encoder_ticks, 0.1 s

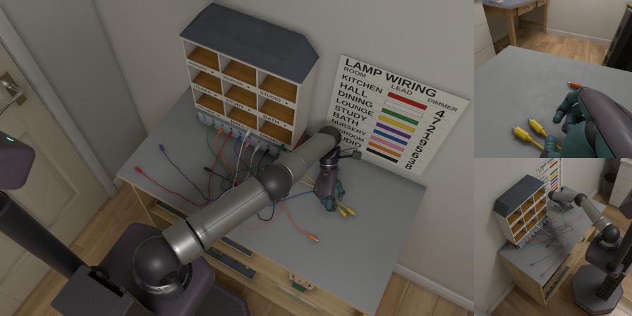R joints 24 89 28 31 120 -101 8, 576 -297 27, -2 -50 -87, -100 3 0, 9, tips 18 30 106, 18 64 108, 6 43 74, -10 40 66, -21 39 60. Torso joints 734. Base. Camera -88 -370 1327, 43 30 -85, 51 -86 -5
2319,3060,2370,2405,3414,898,2143,9,18,30,106,18,64,108,6,43,74,-10,40,66,-21,39,60,734,0,0,2048

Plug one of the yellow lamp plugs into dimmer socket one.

2336,3072,2363,2407,3404,921,2130,8,18,30,106,17,64,108,6,44,74,-10,40,66,-21,39,60,734,0,0,2048
